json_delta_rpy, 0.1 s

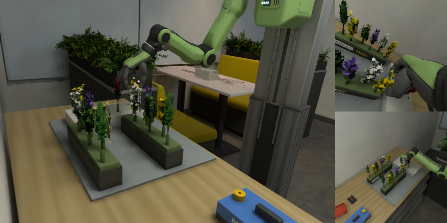R 567 -271 205, -1 -2 -100, 94 -33 0, 33, tips 15 22 124, 23 71 125, 7 70 124, -10 42 56. Base. Camera 1087 530 439, -62 -71 -33, -76 64 6

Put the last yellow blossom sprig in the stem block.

{"arm": {"position": {"x": -0.5, "y": -0.4, "z": 17.7}, "rotation": {"roll": 0.0, "pitch": 0.0, "yaw": -0.8}, "grip": 0.47, "thumb": {"thumb_x": -0.1, "thumb_y": -1.9, "thumb_z": 0.5}, "index": {"index_x": 0.0, "index_y": 1.7, "index_z": 0.5}, "middle": {"middle_x": 0.0, "middle_y": 1.6, "middle_z": 0.5}, "ring": {"ring_x": 0.0, "ring_y": -0.5, "ring_z": 2.5}}}
